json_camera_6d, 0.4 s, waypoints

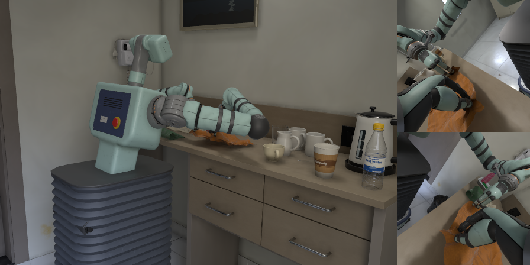R 72 6 1743, -2 98 20, -67 -16 72, 0, tips 14 35 105, 19 46 105, 3 42 106. L -25 -17 1852, -2 98 20, -62 -17 77, 0, tips 15 -39 105, 17 -49 105, 3 -40 106. Base. Camera 1259, 2 -98 -20
{"right": {"position": [0.072, 0.006, 1.743], "rotation": [-0.739, 0.122, -0.662, -0.673, -0.159, 0.722], "gripper": 0.000, "thumb": [0.014, 0.035, 0.105], "index": [0.019, 0.046, 0.105], "middle": [0.003, 0.042, 0.106]}, "left": {"position": [-0.025, -0.017, 1.852], "rotation": [-0.787, 0.109, -0.608, -0.617, -0.167, 0.769], "gripper": 0.000, "thumb": [0.015, -0.039, 0.105], "index": [0.017, -0.049, 0.105], "middle": [0.003, -0.040, 0.106]}, "base": [0.000, 0.000, 0.000]}

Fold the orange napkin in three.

{"right": {"position": [0.077, -0.008, 1.745], "rotation": [-0.744, 0.120, -0.657, -0.668, -0.160, 0.727], "gripper": 0.000, "thumb": [0.015, 0.050, 0.099], "index": [0.017, 0.036, 0.101], "middle": [0.004, 0.037, 0.103]}, "left": {"position": [-0.021, -0.030, 1.852], "rotation": [-0.771, 0.113, -0.627, -0.636, -0.165, 0.754], "gripper": 0.000, "thumb": [0.014, -0.053, 0.099], "index": [0.017, -0.042, 0.103], "middle": [0.004, -0.033, 0.103]}, "base": [0.000, 0.000, 0.000]}
